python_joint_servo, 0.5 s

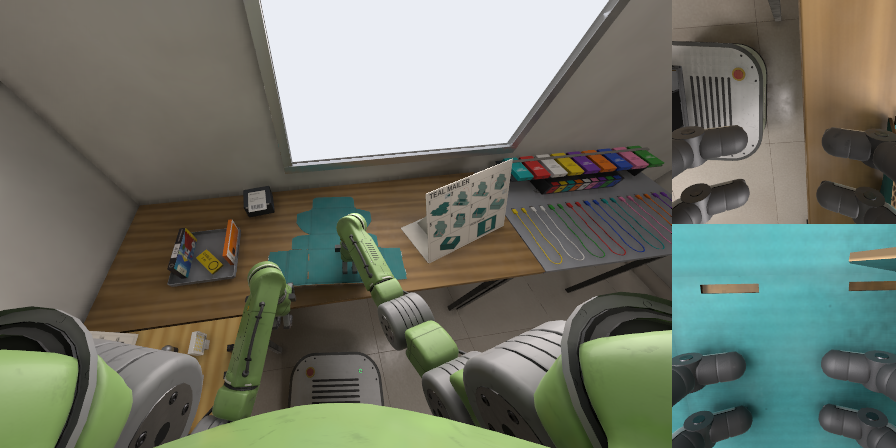R joints -18 -1 43 44 32 -104 -130, 494 -60 0, 0 0 -100, -100 -2 0, 42, tips 18 -29 130, 18 29 130, -18 29 130, -18 -28 130. L joints -10 -35 29 111 49 -133 -120, 301 159 63, 0 0 -100, 100 2 0, 41, tips 18 29 131, 18 -28 131, -18 -29 131, -18 28 131. Torso joints 773. Base. Camera 101 -1 829, 58 -1 -82, -2 -100 0
right.servo_j([-0.320, -0.023, 0.748, 0.774, 0.567, -1.808, -2.276])
right.gripper.move(0.042)
right.move_thumb(0.018, -0.029, 0.130)
right.move_index(0.018, 0.029, 0.130)
right.move_middle(-0.018, 0.029, 0.130)
right.move_ring(-0.018, -0.028, 0.130)
left.servo_j([-0.173, -0.611, 0.498, 1.945, 0.849, -2.314, -2.103])
left.gripper.move(0.041)
left.move_thumb(0.018, 0.029, 0.131)
left.move_index(0.018, -0.028, 0.131)
left.move_middle(-0.018, -0.029, 0.131)
left.move_ring(-0.018, 0.028, 0.131)
torso.move(0.773)
base.move(0.000, 0.000, 0.000)

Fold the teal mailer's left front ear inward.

right.servo_j([-0.319, -0.016, 0.734, 0.766, 0.560, -1.793, -2.282])
right.move_thumb(0.018, -0.029, 0.131)
right.move_index(0.018, 0.029, 0.131)
right.move_middle(-0.018, 0.029, 0.132)
right.move_ring(-0.018, -0.031, 0.132)
left.servo_j([-0.175, -0.568, 0.406, 1.901, 0.753, -2.163, -2.197])
left.move_thumb(0.018, 0.028, 0.131)
